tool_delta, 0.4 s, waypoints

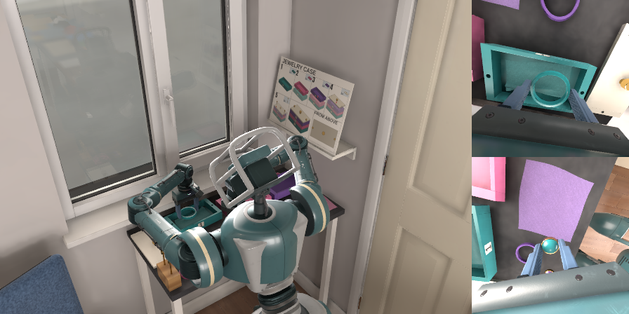R -25 1147 1346, 0 100 0, 87 0 -50, 32. L -234 1164 1463, 0 100 0, -81 0 -59, 74. Base. Camera 1240, -1 52 85, 100 2 0

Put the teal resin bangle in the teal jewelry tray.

R505497500500500500495 L497499522500500497495 B500500500
